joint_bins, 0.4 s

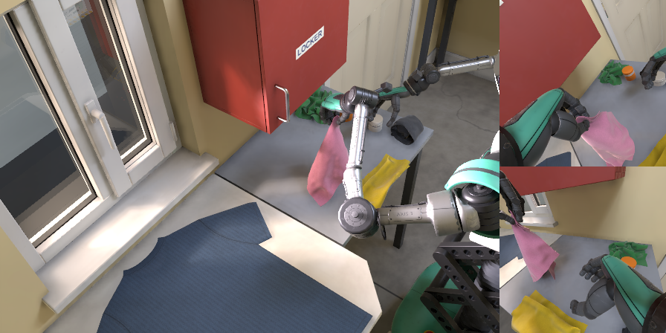R joints 64 69 -70 112 90 -30 40, 508 -131 915, -10 69 -72, 99 14 0, 52, tips 15 13 124, 21 80 125, 4 80 125, -13 81 122, -28 83 109. L joints 76 35 -52 108 51 -85 36, 555 62 1040, 10 -2 -99, -92 37 -10, 0, tips 15 -41 123, 21 -55 125, 4 -55 124, -12 -51 122, -28 -53 109. Torso joints 234. Base. Camera -88 1105 2169, 48 -48 -73, -77 -63 -9

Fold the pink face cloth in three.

124 112 136 110 165 125 95 139 128 128 128 128 128 128 128 128 128 128 127 128 128 128 128 129 129 137 108 172 141 58 0 128 128 128 128 128 128 128 128 128 128 128 128 128 128 128 128 128 128 128
